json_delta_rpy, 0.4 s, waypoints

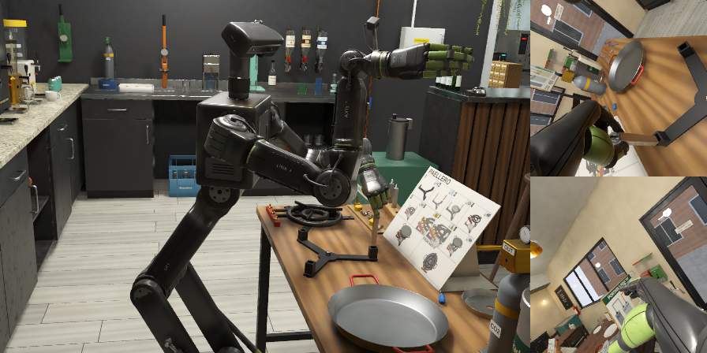R 570 -286 667, 96 24 -13, 27 -90 34, 96, tips 15 -12 123, 21 106 124, 4 106 125, -13 107 122, -28 104 102. L 466 89 163, 36 5 -93, -19 98 -2, 4, tips 15 -32 124, 17 -56 125, 7 -45 62, -10 -43 55, -22 -42 51. Base. Camera 361 -1528 734, -15 95 -28, 98 17 5

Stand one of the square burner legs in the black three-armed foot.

{"right": {"position": {"x": -0.2, "y": 0.2, "z": 0.1}, "rotation": {"roll": 0.0, "pitch": -0.1, "yaw": 0.0}}, "left": {"position": {"x": -1.5, "y": -1.5, "z": -3.6}, "rotation": {"roll": -1.0, "pitch": -1.1, "yaw": -0.5}, "grip": 0.00, "thumb": {"thumb_x": 3.8, "thumb_y": -26.6, "thumb_z": -10.9}, "index": {"index_x": 4.1, "index_y": 25.9, "index_z": -13.0}, "middle": {"middle_x": -0.1, "middle_y": -0.2, "middle_z": 0.6}, "ring": {"ring_x": -0.2, "ring_y": -0.3, "ring_z": -0.2}, "little": {"little_x": 0.7, "little_y": 0.8, "little_z": 0.6}}, "base": {"forward": -0.1, "left": 0.0, "turn_left": 0.0}}
